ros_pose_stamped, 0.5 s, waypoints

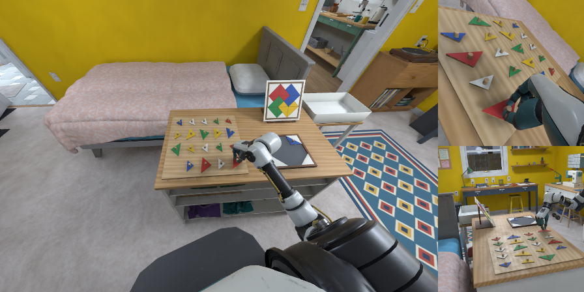R 448 -298 47, -1 7 -100, 98 20 0, 1, tips 15 35 125, 16 59 126, 6 43 72, -10 40 64, -21 39 57. Base. Camera 99 -35 636, 59 -27 -76, -39 -92 3
pose: {position: {x: 0.4482, y: -0.2979, z: 0.0470}, orientation: {x: -0.631, y: -0.775, z: -0.024, w: 0.028}}
gripper: {position: 0.0011}
thumb: {thumb_x: 0.0149, thumb_y: 0.0350, thumb_z: 0.1247}
index: {index_x: 0.0157, index_y: 0.0588, index_z: 0.1257}
middle: {middle_x: 0.0064, middle_y: 0.0434, middle_z: 0.0721}
ring: {ring_x: -0.0095, ring_y: 0.0400, ring_z: 0.0637}
little: {little_x: -0.0209, little_y: 0.0390, little_z: 0.0575}
base: {forward: 0.0000, left: 0.0000, turn_left: 0.000}

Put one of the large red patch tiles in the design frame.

pose: {position: {x: 0.4627, y: -0.3908, z: 0.0741}, orientation: {x: -0.707, y: -0.707, z: -0.026, w: 0.026}}
gripper: {position: 0.0000}
thumb: {thumb_x: 0.0150, thumb_y: 0.0386, thumb_z: 0.1247}
index: {index_x: 0.0165, index_y: 0.0555, index_z: 0.1256}
middle: {middle_x: 0.0063, middle_y: 0.0433, middle_z: 0.0717}
ring: {ring_x: -0.0096, ring_y: 0.0401, ring_z: 0.0639}
little: {little_x: -0.0206, little_y: 0.0390, little_z: 0.0579}
base: {forward: 0.0001, left: 0.0000, turn_left: 0.000}
